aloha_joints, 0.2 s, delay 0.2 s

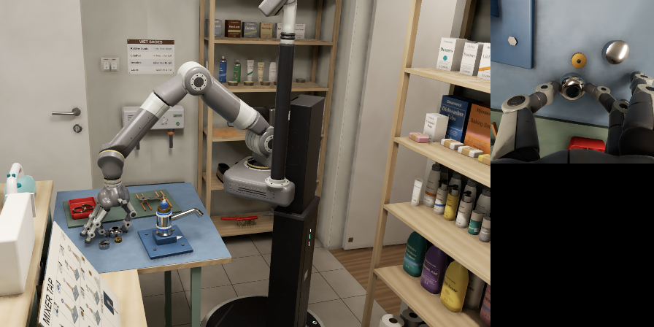R joints -53 44 -6 95 -6 48 -28, 454 434 23, 0 0 -100, 52 85 0, 46, tips 0 -35 175, 30 108 170, 0 34 178, -30 106 171. Torso joints 773. Base. Camera -563 1661 834, 37 -87 -33, -91 -40 5
[-0.917, 0.772, -0.113, 1.654, -0.100, 0.842, -0.494, 0.30, 0.000, -0.035, 0.175, 0.030, 0.108, 0.170, 0.000, 0.034, 0.178, -0.030, 0.106, 0.171, 0.773, 0.000, 0.000, 0.000]

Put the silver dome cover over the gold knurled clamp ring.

[-0.921, 0.726, -0.118, 1.653, -0.122, 0.897, -0.500, 0.20, 0.000, -0.022, 0.172, 0.030, 0.100, 0.174, 0.000, 0.012, 0.172, -0.030, 0.109, 0.169, 0.773, 0.000, 0.000, 0.000]
